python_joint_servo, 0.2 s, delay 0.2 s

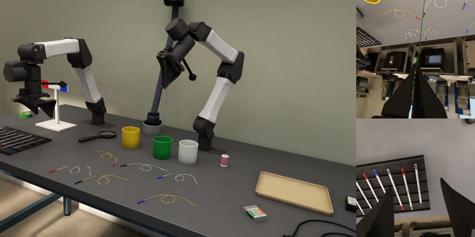R joints 1 25 74 82 91 -1, 396 -296 922, -1 -1 -100, -4 100 -1, 75. L joints 34 -25 90 75 92 0, 253 175 1089, 56 -34 -76, 54 84 2, 4. Camera 1143 604 1229, -89 -37 -26, -40 91 9
right.servo_j([0.020, 0.439, 1.287, 1.429, 1.583, -0.017])
right.gripper.move(0.075)
left.servo_j([0.593, -0.438, 1.567, 1.303, 1.599, 0.008])
left.gripper.move(0.004)

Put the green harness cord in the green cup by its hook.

left.servo_j([0.575, -0.364, 1.782, 1.284, 1.579, 0.005])
left.gripper.move(0.000)
